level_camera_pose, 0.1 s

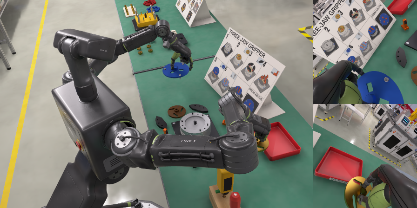R 271 891 833, 0 100 1, 100 0 -8, 7, tips 15 31 124, 15 62 125, 7 45 63, -10 43 56, -22 42 51. L 20 851 1311, -17 99 0, -99 -17 2, 48, tips 15 -4 125, 15 -90 126, 6 -45 63, -10 -43 56, -22 -42 51. Base. Camera 1003, -8 63 77, 99 12 0
R568723458500600501600500492007t500500500i500500500m500500500r500500500l500500500 L505713578483599500401483502048t500500500i500500500m500500500r500500500l500500500 B500500500

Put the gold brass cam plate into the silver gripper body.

R558720467499600500599501486000t502522492i504479492l501499501 L505713578483599500401483502033t501480499i501521499l501501500
